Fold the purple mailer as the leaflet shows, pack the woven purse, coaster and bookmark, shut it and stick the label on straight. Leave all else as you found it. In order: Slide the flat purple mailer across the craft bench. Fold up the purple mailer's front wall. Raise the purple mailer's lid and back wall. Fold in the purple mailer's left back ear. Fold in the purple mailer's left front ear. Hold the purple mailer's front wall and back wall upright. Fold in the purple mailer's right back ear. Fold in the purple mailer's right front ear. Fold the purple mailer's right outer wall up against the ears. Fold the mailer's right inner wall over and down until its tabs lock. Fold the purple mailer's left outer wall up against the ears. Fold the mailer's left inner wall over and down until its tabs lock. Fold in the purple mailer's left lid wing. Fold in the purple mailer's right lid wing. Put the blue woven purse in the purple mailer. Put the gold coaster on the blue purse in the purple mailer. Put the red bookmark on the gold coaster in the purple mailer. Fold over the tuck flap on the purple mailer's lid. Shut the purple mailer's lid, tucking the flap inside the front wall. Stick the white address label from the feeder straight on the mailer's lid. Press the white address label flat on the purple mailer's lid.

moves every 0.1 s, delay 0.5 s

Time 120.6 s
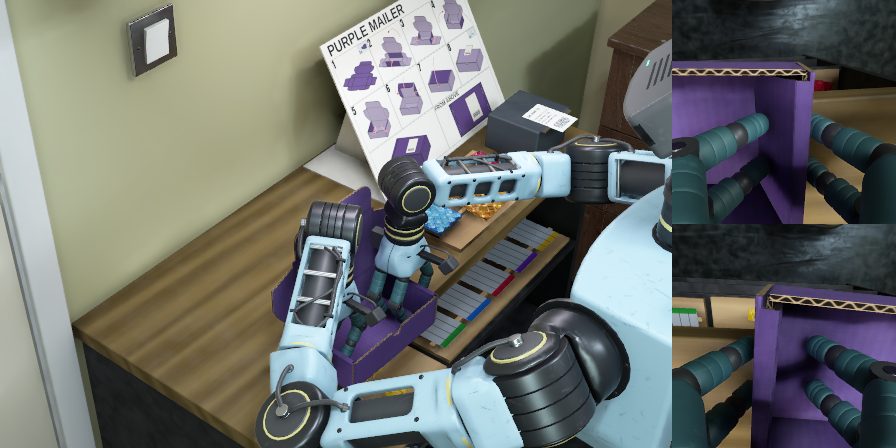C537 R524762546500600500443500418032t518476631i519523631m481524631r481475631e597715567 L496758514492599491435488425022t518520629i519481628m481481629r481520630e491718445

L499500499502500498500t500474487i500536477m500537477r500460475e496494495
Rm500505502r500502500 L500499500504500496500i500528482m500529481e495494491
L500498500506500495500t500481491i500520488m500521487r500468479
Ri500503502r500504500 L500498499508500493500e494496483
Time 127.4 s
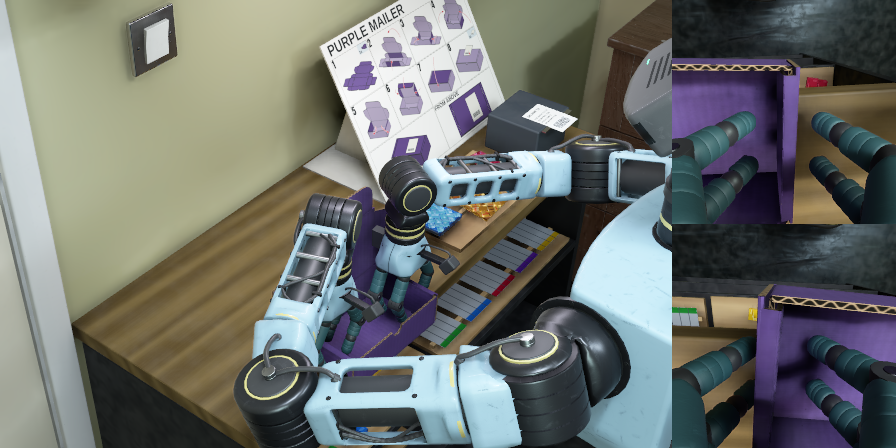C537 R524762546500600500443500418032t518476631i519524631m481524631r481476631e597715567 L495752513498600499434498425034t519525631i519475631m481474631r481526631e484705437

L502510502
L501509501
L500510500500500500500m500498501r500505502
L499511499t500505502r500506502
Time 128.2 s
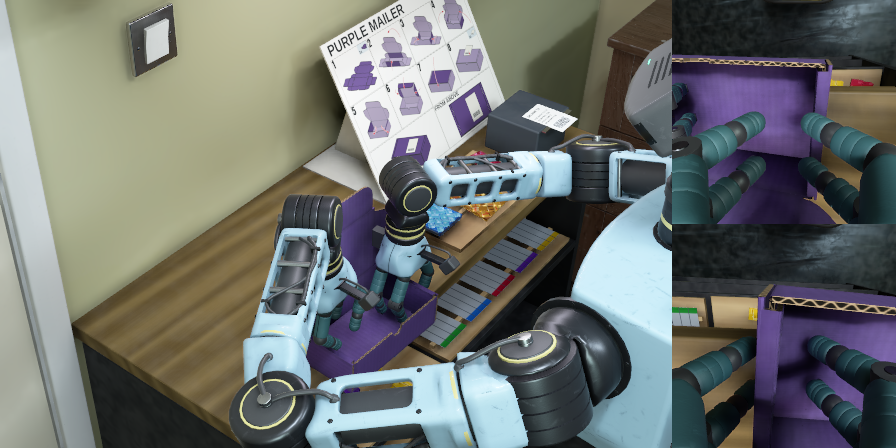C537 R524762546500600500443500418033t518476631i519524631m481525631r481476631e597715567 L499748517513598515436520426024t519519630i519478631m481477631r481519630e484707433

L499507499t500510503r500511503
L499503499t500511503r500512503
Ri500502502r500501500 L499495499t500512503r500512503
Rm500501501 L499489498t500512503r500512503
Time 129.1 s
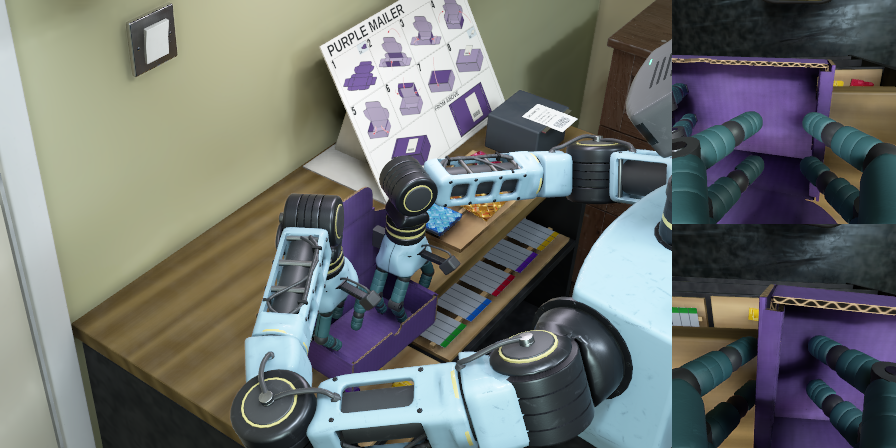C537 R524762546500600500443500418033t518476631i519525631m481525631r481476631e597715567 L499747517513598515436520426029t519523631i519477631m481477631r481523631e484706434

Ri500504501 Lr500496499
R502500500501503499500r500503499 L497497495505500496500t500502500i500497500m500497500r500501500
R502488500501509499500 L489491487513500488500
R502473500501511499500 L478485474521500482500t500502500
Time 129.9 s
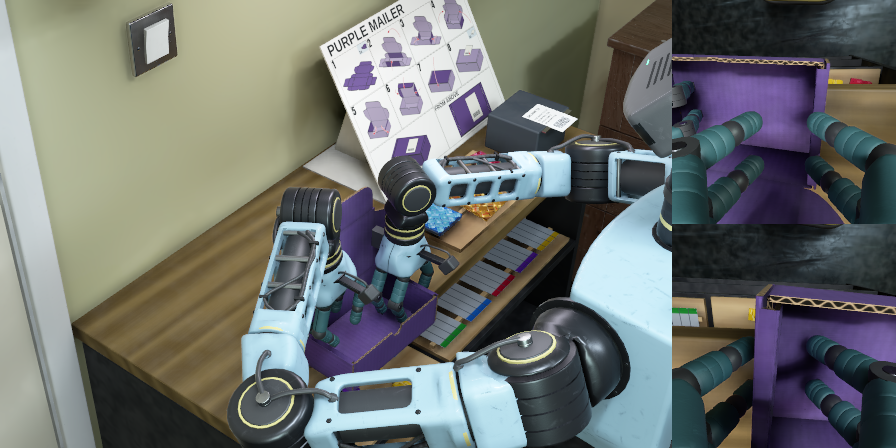C537 R524762546500600500441500419033t518476631i519525631m481525631r481476631e597715567 L498744516516597518436524427032t519525631i519476631m481476631r481524631e484706429

R491486488499500501500i500514500e487483497 L468494478513495481500
R487491482t500497500i500504500m500505500r500494500 L480497496504491479500
R485495479t500488500i500513500m500513500r500487500 L486499508494487475500
R485498479t500478498i500523498m500524498r500476498 L489500514487484471500e492510527
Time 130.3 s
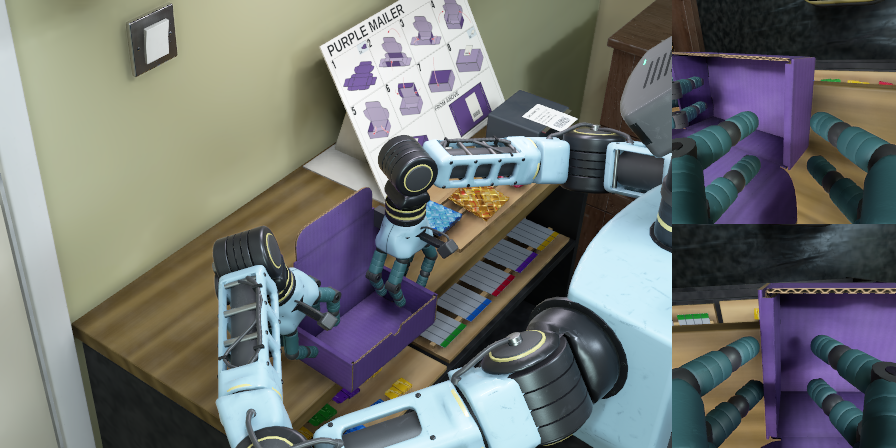C537 R524750546501600501434502425044t518470631i519530631m481530632r481473631e595707569 L487739504539581544447559439035t519526631i519474631m481474631r481526631e488704404

R485501480t500479497i500522497m500522497 L489500516483482469500e491507530
R486503480 L489500517481481468500
R486506480 L489500517481481468500
R488508482 L489500517482481468500
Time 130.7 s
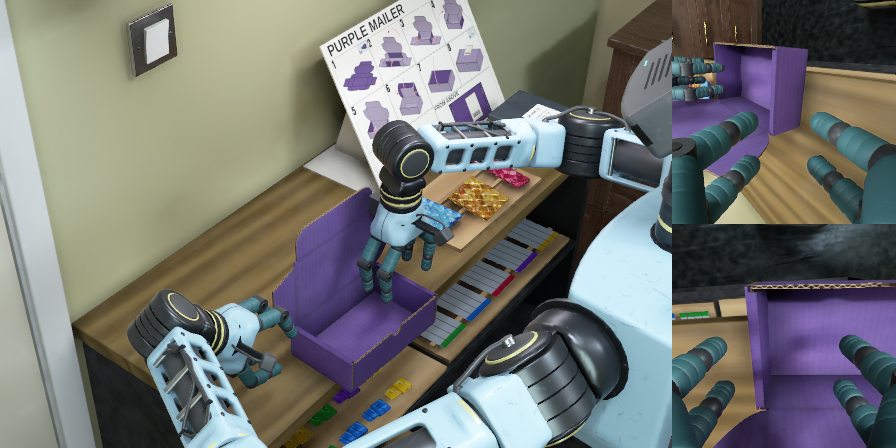C537 R521745542501600501434501425079t518452631i519547631m481547631r481453631e590703568 L476736497553562557468577446035t519526631i519474631m481474631r481526631e489705402

R491511486 L489500517482481468500
R495516491 L489500517483480468500
R498523496 L489500517483480467500
R500530498 L489499517484480467500
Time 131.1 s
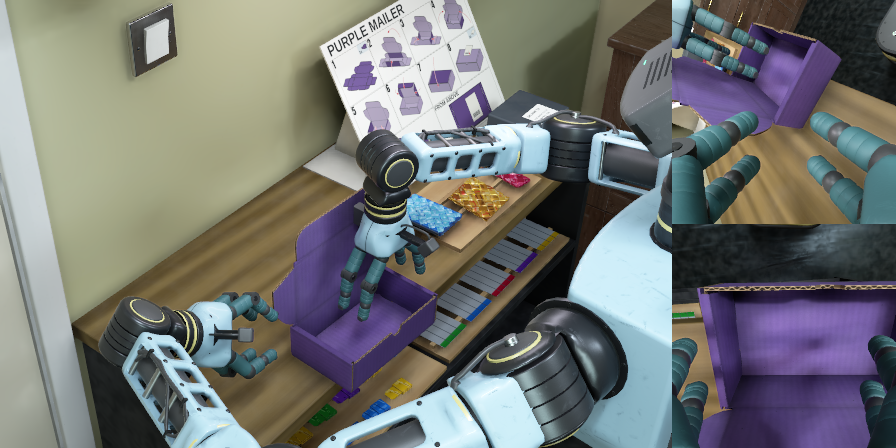C537 R515745535501600500434501425112t518430629i519569629m481569629r481431629e584703562 L472736502563552558509569428035t519526631i519474631m481474631r481526631e486708412

R501535500 L489499516485480468500
R502533500 L492499513487483474500
R502528500 L495500509491488482500
R502519500 L498499505495493490500
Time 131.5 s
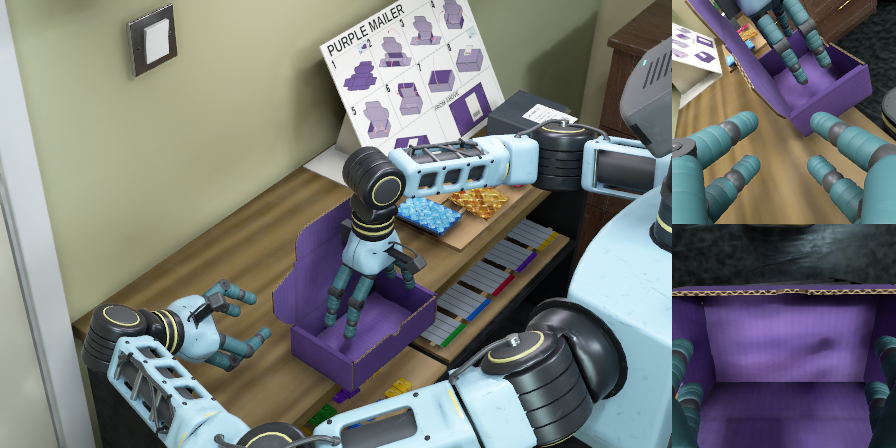C537 R511750530501600500434501425112t518430628i519570629m481570629r481430629e582705559 L468736508567540563548541422035t519526631i519474631m481474631r481526631e486710421

R502510500 L500499502498497495500
hold
Rt501500500 L501500500
hold
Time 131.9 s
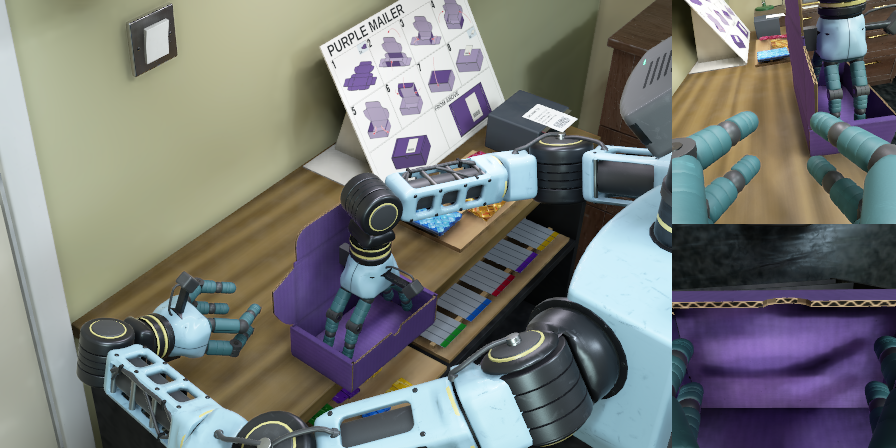C537 R511761530501600500434501425112t518430628i519570629m481570629r481430629e582710558 L464736514565528571572506431035t519526631i519474631m481474631r481526631e486712424

Rr500501500
hold
Rt500500501
Rt500501501i500496502m500497502r500505502
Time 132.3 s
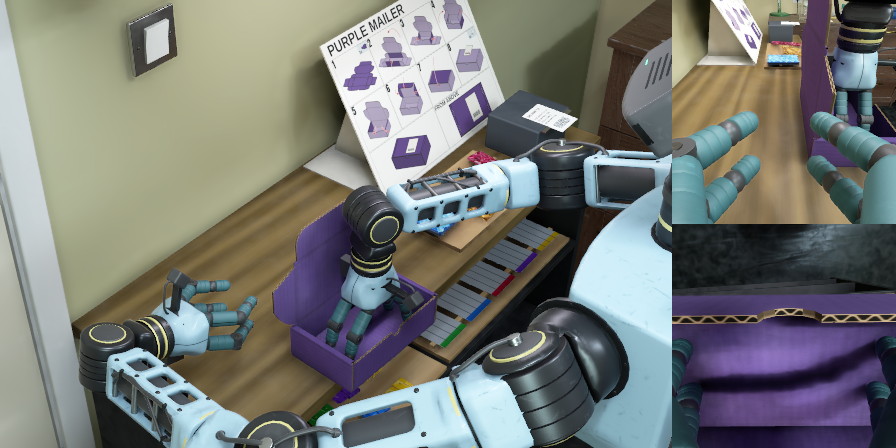C537 R511764530500600500434500425112t518430628i519571628m481570628r481429629e583710558 L463736515564526573575499434035t519526631i519474631m481474631r481526631e486712425

Rt500505502i500490504m500492503r500510504 L502499501
Rt500507502i500488504m500489504r500512504
Rt500505502i500492503m500492503r500508503
Rt500503501i500495502m500495502r500505502 L501499500
Rt500503501i500495502m500495502r500505502
Rt500502501i500496502m500496502r500504502
Rt500503501i500495502m500495502r500505502 L502499501
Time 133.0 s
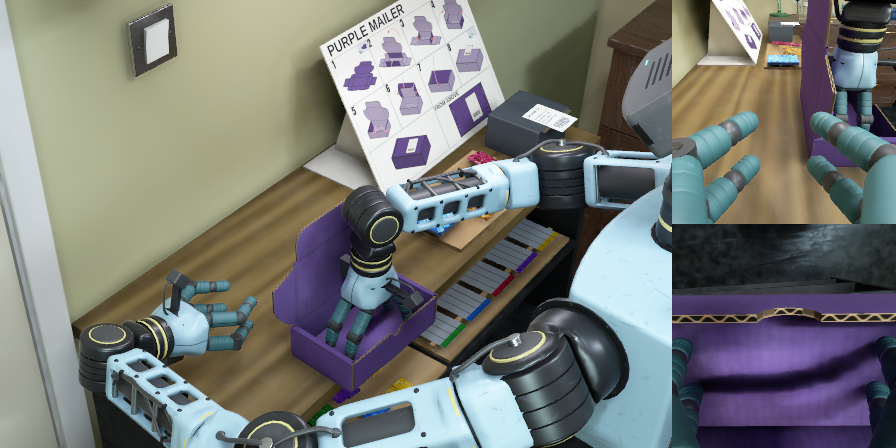C537 R511763530500600500434500425112t519430629i519570629m481569629r481430629e583710558 L463736515564526573575499434035t519526631i519474631m481474631r481526631e486712425

Rt500504502i500493503m500493503r500507503 L506500507
Rr500506503 L511500513e499499503
Rt500503501i500494502m500494502r500505502 L516500519499500500500
Rt500502501i500496502m500496502r500504502 L518500521499500499500
Rt500501500i500497501m500497501r500503501 L517500512
Ri500498501m500498501r500502501 L516499501
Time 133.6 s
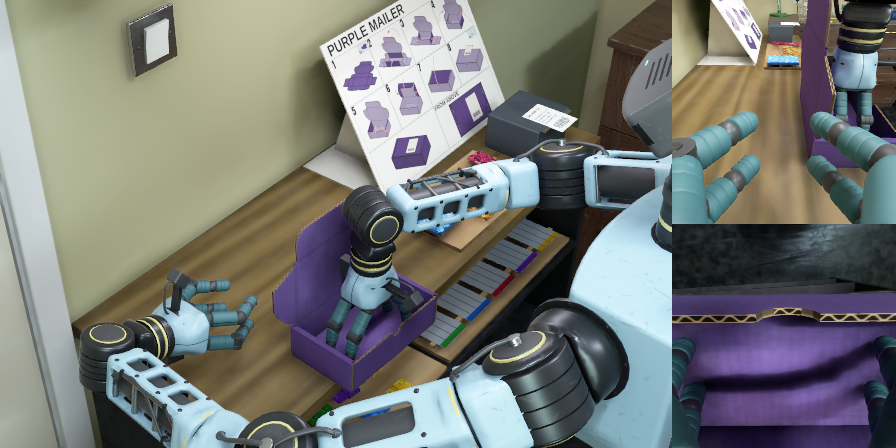C537 R511763530500600500434500425112t519431629i519569629m481569629r481432629e583710558 L464735515564526573575499434035t519526631i519474631m481474631r481526631e486712425

Rt500500501r500501500 L517499490
Rm500498501 L521499487
Rt500502501i500496502m500496502r500504501 L524499490t500501500
Ri500497501m500497501r500503501 L526499495
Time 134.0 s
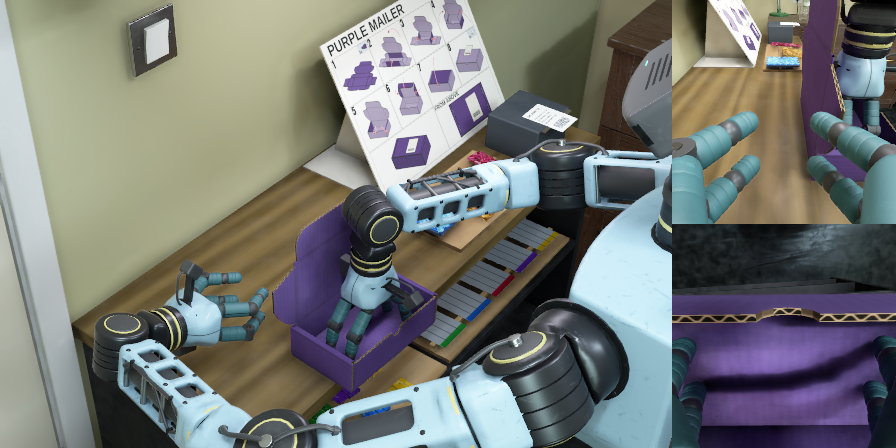C537 R511763530500600500434500425112t519431629i519569629m481569629r481432630e583710558 L469736521564526572575498434035t519526631i519474631m481474631r481526631e486713426

Rt500501500i500498501m500498501r500502501 L526499502
Ri500499501m500499501r500501501 L525499508t500495500i500505500m500505500r500495500
Ri500499500 L523499513
Rm500499500r500501500 L521500517t500497501i500505500m500505500
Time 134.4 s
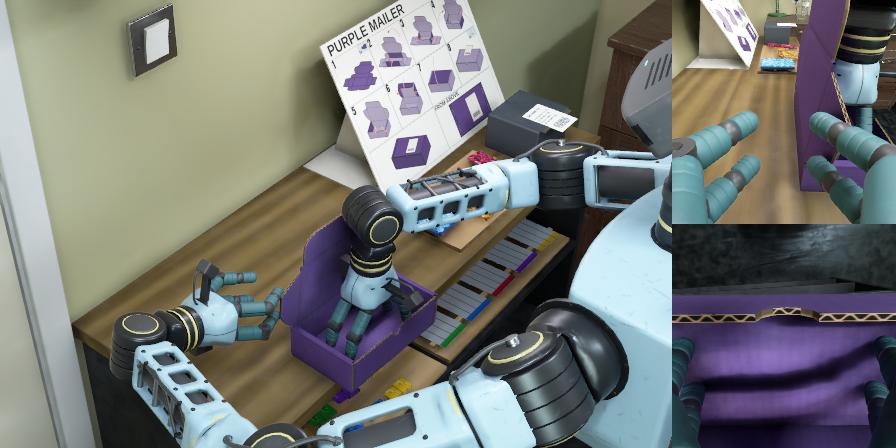C537 R511763530500600500434500425112t519430630i519569629m481569629r481431629e583710558 L474736518564526573575498434035t518525631i519474631m481474631r481525631e487713418

L518500518t500502501i500502500r500498500
Rt500501500i500501500r500501500 L515500516t500498500i500507498m500507498r500493498
L511500513t500494499i500510497m500511497r500490497
Rt500503501i500496502m500496502r500504502 L508500511t500495499i500508498m500508498r500492498e499499506
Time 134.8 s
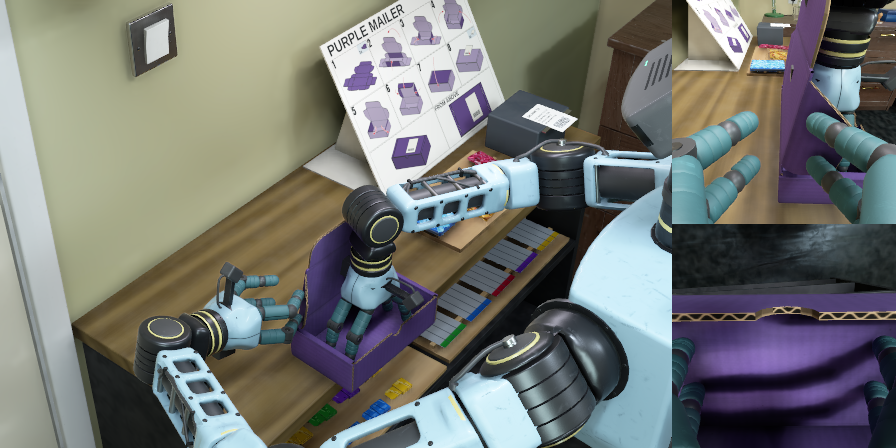C537 R511763530500600500434500425112t519430629i519569629m481569629r481431629e583710558 L482735518564526572575498434027t518520630i519476631m481476631r481523631e488714414

Rt500506503i500491504m500491504r500509504 L506499511t500495499i500506498m500507498r500494498
Rt500509504i500486505m500487505r500514505 L504499511t500495499i500506499m500507498r500495499
Rt500508503i500488504r500513504 L502499509t500494498i500506498m500508497r500494498
Rt500505502i500492503m500492503r500508503 L501500506t500494498i500507498m500509497r500494498
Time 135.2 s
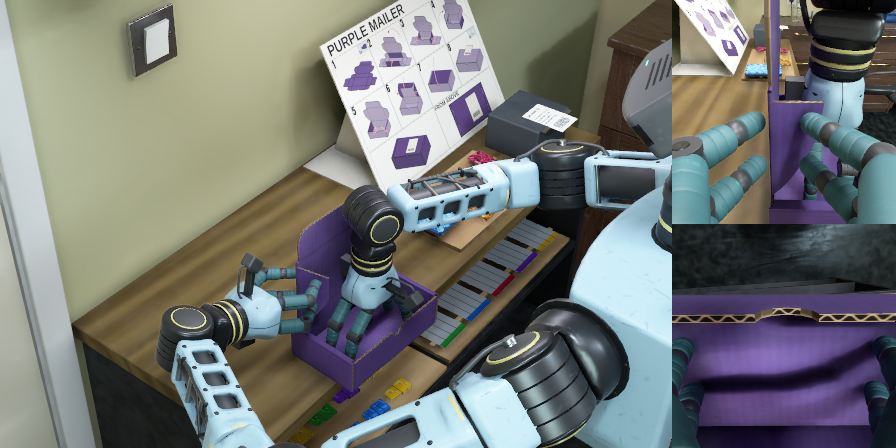C537 R511764530500600500434500425112t519430629i519569629m481569629r481431629e583710558 L488736523564526572575498434020t518518630i519481630m481481631r481518630e488715416

Rt500502500i500496501m500496501r500503501 Lt500494498i500507498m500508498r500493498
Rt500500499i500498501m500498501r500501501 L502500502t500495498i500507498m500508497r500492497
Rt500499500i500499500m500499500r500500501 Lt500494498i500507498m500509497r500491497
Rt500499500i500499500m500501500r500499500 Lt500493498i500508497m500510496r500490496
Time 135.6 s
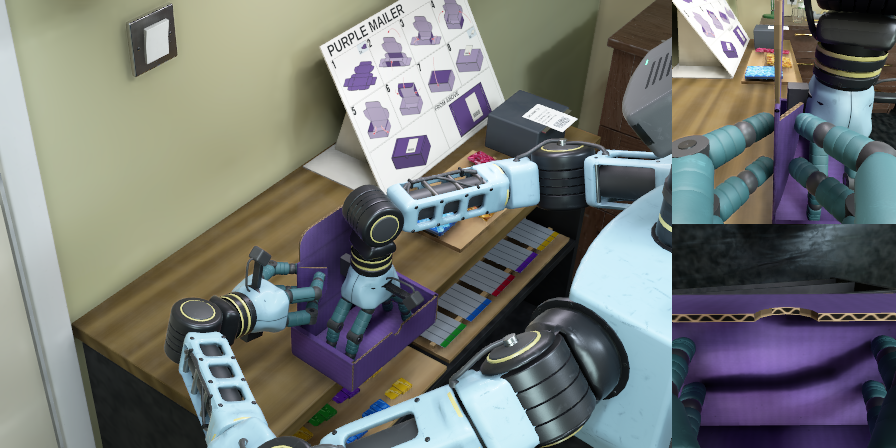C537 R511763530500600500434500425112t519432630i519567630m481567630r481433630e583710558 L489735527564526572575498434008t518513630i519488629m481487629r481510628e488715419

Rt500499500i500501500 Li500509496m500511496r500489495
Rr500499499 L502500501t500493497i500510495m500512495r500489494
Rt500499500i500501500m500501500 L503500501i500510496
Rm500501499r500498499 Lt500495498i500508497m500509497r500492496
Lt500498499i500503499m500503499r500497499
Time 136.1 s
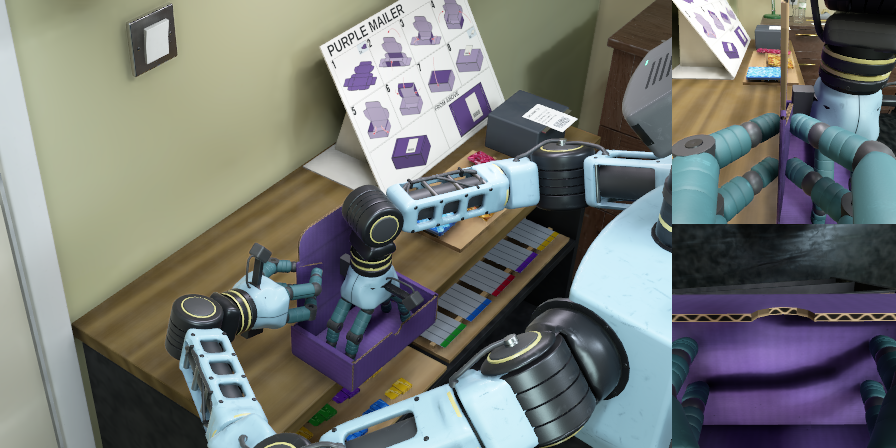C537 R511763530500600500434500425112t519432630i519567630m481567630r481433630e583710558 L489735527564526572575498434002t518510629i519491628m481490629r481507628e488715419

Rt500499499i500501499m500502499 Lt500501500i500499500m500499500r500501500
Lt500503500i500497500m500497500r500504500
Rr500498499 Lt500505500i500495500m500495500r500505500
Lt500514501i500485501m500486501r500516502
Rt500499500i500501500 L501500500t500516502i500483502m500485502r500516503
Lt501516502i500488502m500490502
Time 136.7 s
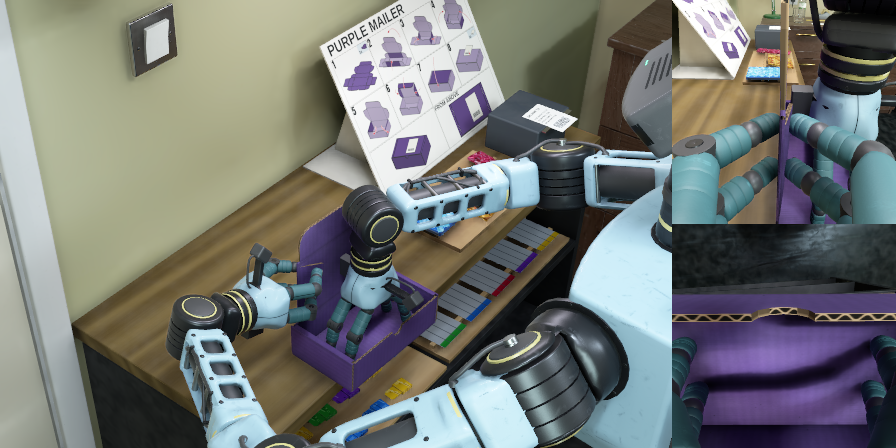C537 R511763530500600500434500425112t519432630i519568630m481567629r481433630e583710558 L489735527564526572575498434004t518510629i519490629m481489629r481507628e488715419

Lt501511501i500495501m500496501
hold
Rr500498500
L499500498t500497500i500506499m500506499r500494499
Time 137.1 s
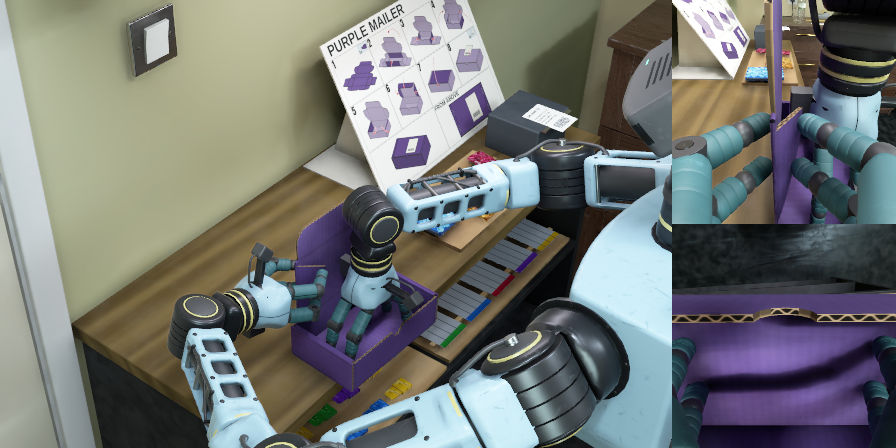C537 R511763530500600500434500425112t519431629i519569629m481568629r481433630e583710558 L490735528564526572575498434027t518523630i519479630m481478630r481519630e488715419

L496500495t500493499i500508498m500509498r500491498
L493500491t500492499
R501504500 L491500487t500493499i500506499m500506499r500493499
R501499500 L490499479t500494499i500505499m500505499r500495499
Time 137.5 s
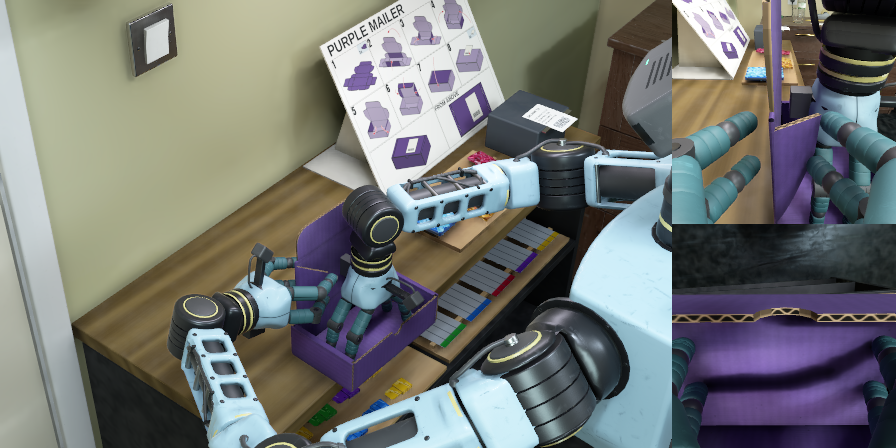C537 R511763530500600500434500425112t519431629i519569629m481568629r481433629e583710558 L490735527564526572575498434043t519533631i519474631m481474631r481526631e488715419

R501491500t500507503i500492503m500492503r500508502 L490499471t499499501i500493502m500492502r500509502
R501474500t500512504i500485505m500485505r500515504 L489499460m500490502r500510502
R501459500t500516505i500477506m500478506r500524505 L489499454500501501500t500506501i500488502m500487502r500513502
R504454500499500500500t500515503i500476504m500477504r500525503e497479506 L493497455502506507500t500508500i500489500m500488500r500511500
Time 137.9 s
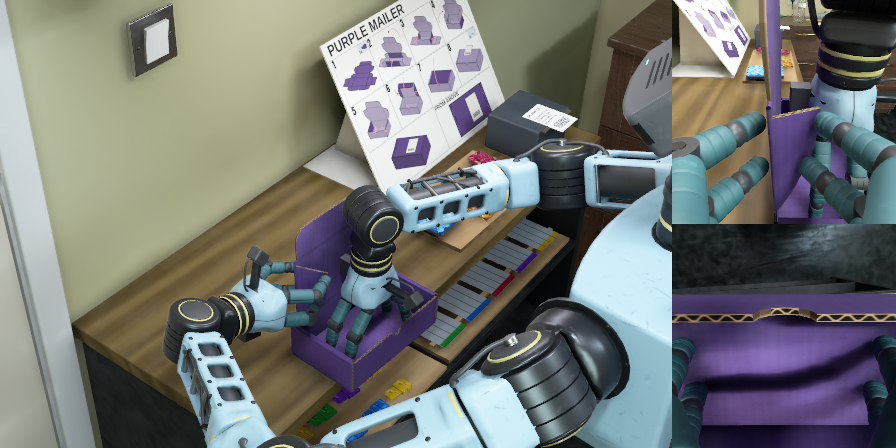C537 R511763530500600500434500425112t519431629i519568629m481568629r481432630e583710558 L488736525564526572575498434029t519526630i519481629m481482629r481518629e488715417

R508460502499500501500t500500498i500502498m500502498r500498498 L498497462503513513500i500492500m500492500r500508500
R521471509496500503500t500503497i500501496m500500496r500501497 L503497470505521521500
R535480517493500506500t500503497i500502496m500501496r500500497 L506497476506526526500
R547485529488500509500t500509499i500495498m500495498r500506498 L507496475507529529500e494488505
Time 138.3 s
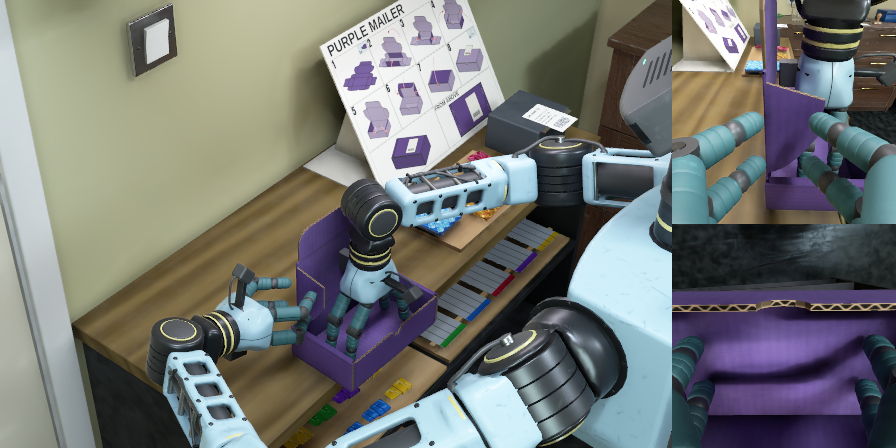C537 R511757530500600500434500425099t519441633i519557633m481557633r481444633e582708558 L483736513564526572575498434034t518526631i519475631m481475631r481525631e489712408

R551487538483500513500t500511500i500491499m500491499r500509499 L508495472507530530500
R551488546477500518500t500512500i500489500m500489500r500510500 L508495470507529530500
R547489552472500523500t500512500i500489500m500488500r500511500 L507496472507529530500t500506500i500494500m500494500r500506500
R541489560470500526500t500512500i500488500m500488500r500512500 L507498480508527530500t500518500i500482500m500482500r500518500
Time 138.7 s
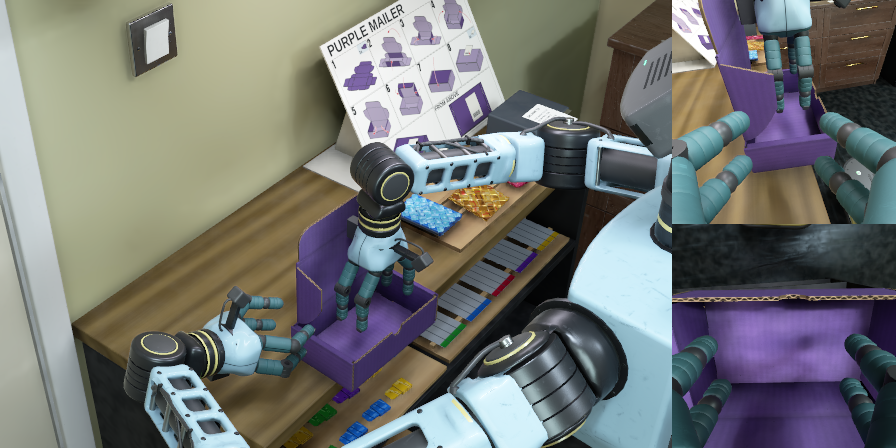C537 R516745532497600497434495425086t519448631i519550632m481551632r481452632e587704565 L483735501570536561560516422048t518533631i519468631m481467631r481532631e489709405

R533489564470501526500t500512500i500489500m500488500r500512500 L506500489510526531500t500529500i500471500m500471500r500529500
R520492560474501522500t500505500i500489500m500489500r500505500 L506503496513524532500t500523500i500474500m500475500r500526500
R508494549479502517500t500505500i500495500m500495500r500505500 L506506499515522533500t500514499
R496497534481505509500t500502499r500503499 L507508501516521533500m500493499r500507499
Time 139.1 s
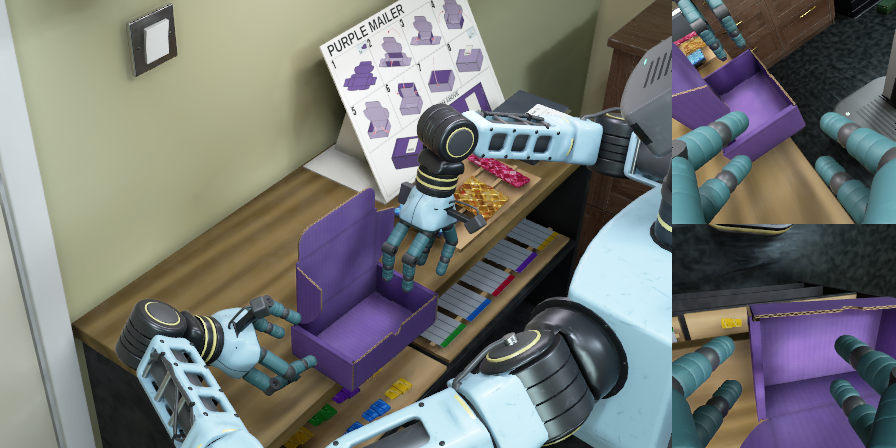C537 R532741545477593473438464430062t519462631i519540631m481540631r481462631e617710577 L485734491571557542522538410051t518534631i519467631m481466631r481533631e488704404

R489498521480509499500t500506499i500493498m500493498r500509498 L508509502515519532500t500502500
R485499513476513490500t500501500i500498500m500499500r500501500e479503500 L509509504511516528500
R485500510473517483500t500504500i500493499m500493499r500506499 L510509506506512523500t500506499i500495499m500494499r500506499
R485500508471519478500t500499501i500501501m500501501r500497501 L513507513500507516500t500507498i500493498m500492498r500508498
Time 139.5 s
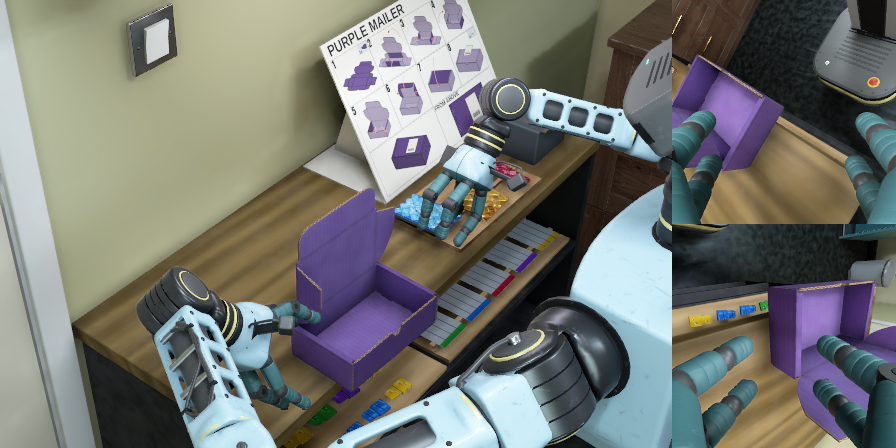C537 R540737565454571446453430447041t519471631i519529631m481528631r481471631e638713577 L487736488556576533479551417106t518561631i519439631m481440632r481561632e488701401

R485500507471519476500t500499500i500501500m500501500 L518505522494503512500m500493498
R484500507471519476500 L526504535490500511500m500496498
R483500509471519477500 L533503546488500511500e482519567
R483500510471520478500 L536503550487500512500i500499499
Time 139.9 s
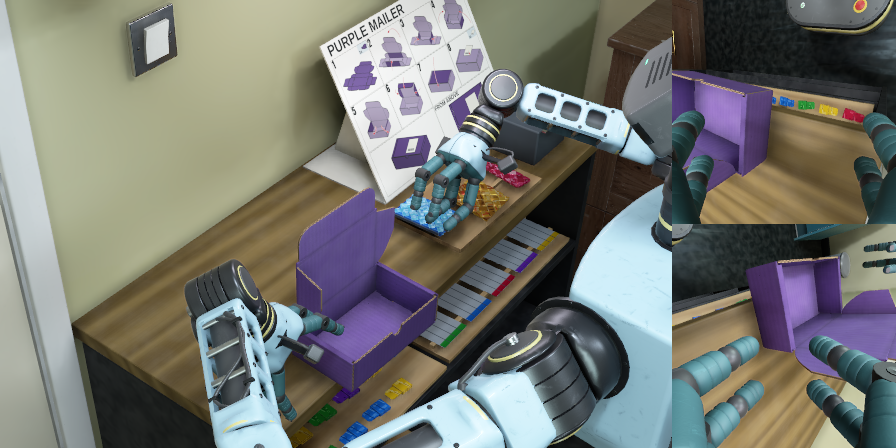C537 R536736571451558435442422475034t519475631i519525631m481525631r481476631e633715577 L489739489535587535446549432112t518564631i519436631m481436631r481564631e490699396

R483499510470520478500 L536502549486500512500
R483499509470520479500 L536503547485500513500
R483499509470520479500 L535504545485500514500
R484499508472519481500 L529508544487500513500
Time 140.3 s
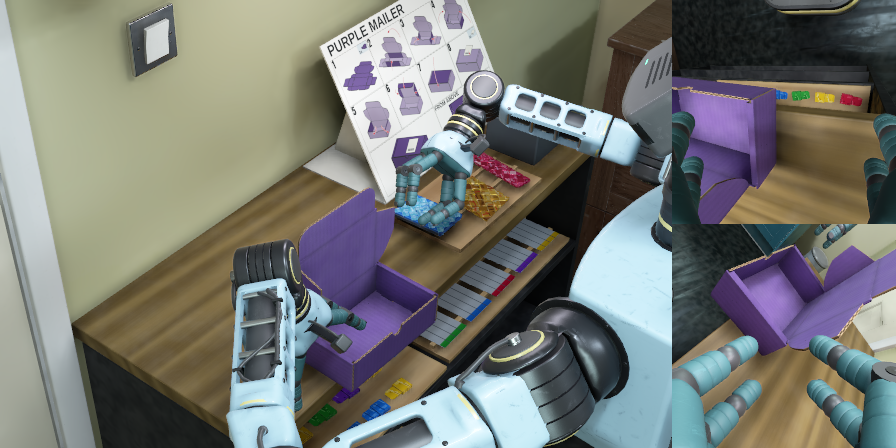C537 R530736573450547428421440515035t519474631i519526631m481526631r481474631e625715577 L496741499523594526438535429112t518570629i519430629m481430629r481570629e486704410

R487500507476516484500e492501497 L520514542491500510500
R491500504484511490500 L508526534
R496499501492506495500 L499536524499500502500
L496542513
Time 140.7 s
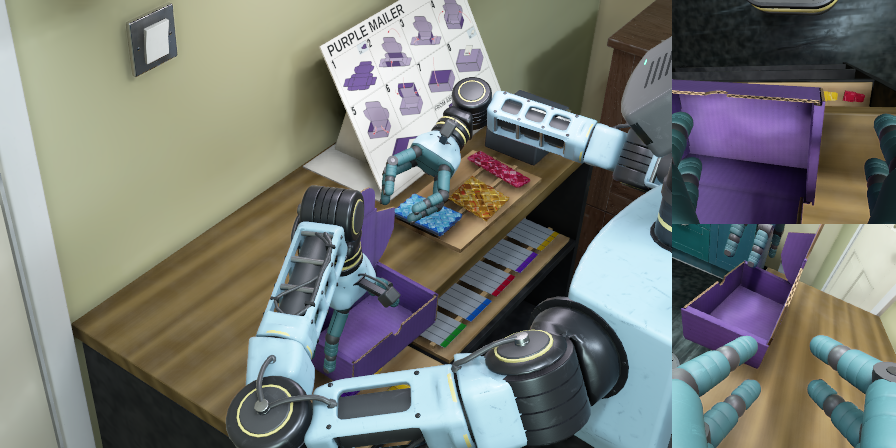C537 R524736577443534425418474550036t519474631i519526631m481526631r481474631e619717575 L508743516509599508435512425112t518570629i519430629m481429629r481570629e485707439

R500499498 L497541504
R500499499500500500500 L498534500
L499526498
L500516498
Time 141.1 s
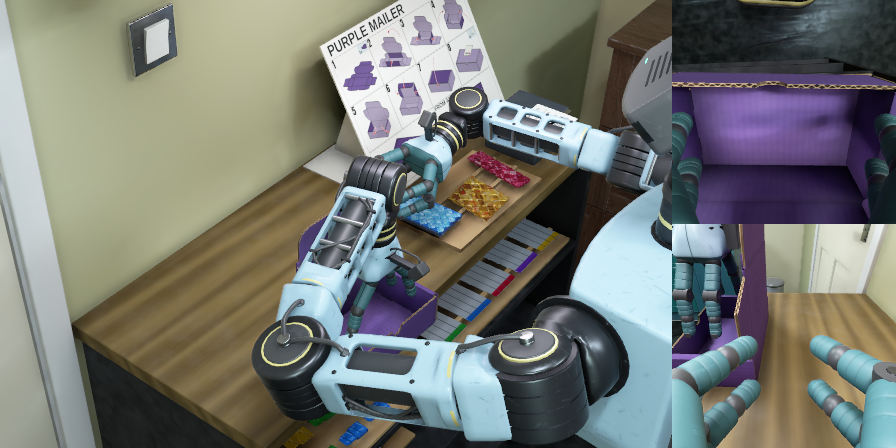C537 R520736579437526427424499565036t519474631i519526631m481526631r481474631e617717575 L512750528500600499434499425112t518570629i519429628m481429629r481570629e490707456

R501499498
Lm500501500
Lr500499500
hold
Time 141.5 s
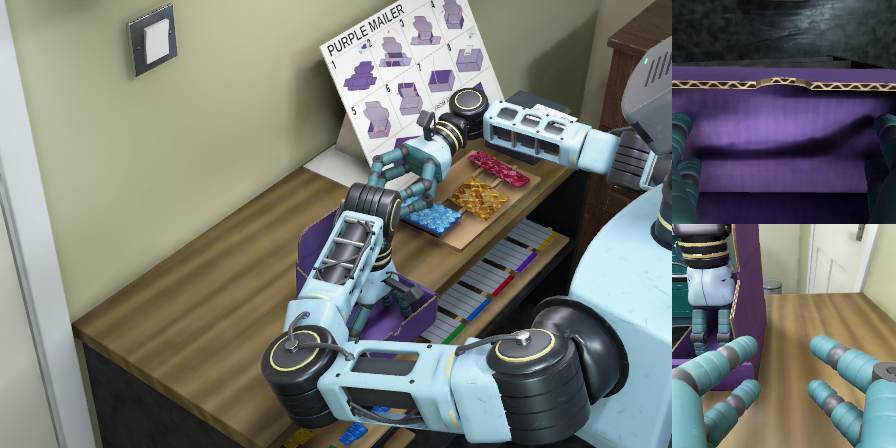C537 R520736579436526427425499566036t519474631i519526631m481526631r481474631e617717575 L511763530500600500434500425112t518570629i519429628m481429629r481570629e492712456

Li500501501
Lm500501501r500499500
hold
R499500499 Lt501500500m500502501
R498500498
